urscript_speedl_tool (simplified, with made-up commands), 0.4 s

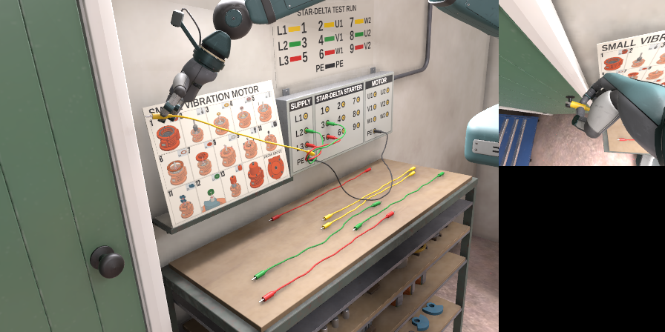R -185 164 779, -48 61 -63, -39 50 77, 1, tips 18 36 106, 18 57 108, 6 45 62. Camera 1472, -3 33 94, 100 9 0

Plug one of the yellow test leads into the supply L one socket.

speedl(in_tool([0.003, -0.012, 0.018, 0.02, 0.03, -0.03]), a=5)
rq_move(255)
set_thumb([0.002, 0.000, 0.000])
set_index([0.000, 0.001, 0.003])
set_middle([0.000, 0.000, 0.000])
